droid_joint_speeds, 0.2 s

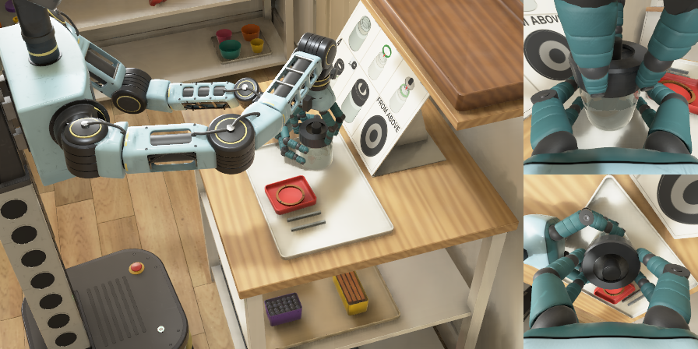R joints 86 27 -75 63 -99 100 -90, 589 -184 101, 0 0 -100, 58 -81 0, 63, tips 19 -39 130, 19 40 131, -19 40 131, -19 -40 131. L joints 35 -8 -32 63 -107 39 -153, 586 -179 48, 37 -91 -20, -92 -38 0, 66, tips 19 40 131, 19 -42 131, -19 -45 131, -19 43 131. Torso joints 563. Camera -4 -1359 1222, 26 67 -69, 92 -40 -5

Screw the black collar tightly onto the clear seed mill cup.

[-0.04, 0.01, 0.06, 0.04, -0.05, -0.01, 1.97, 0.56, 0.000, 0.000, 0.000, 0.005, 0.000, 0.000, 0.005, 0.000, 0.000, 0.005, 0.000, 0.000, 0.00, 0.00, 0.00, 0.00, 0.00, 0.00, 0.00, 0.54, 0.000, 0.000, 0.000, 0.000, 0.000, -0.005, 0.000, 0.005, -0.005, 0.000, -0.005, -0.005, 0.000]
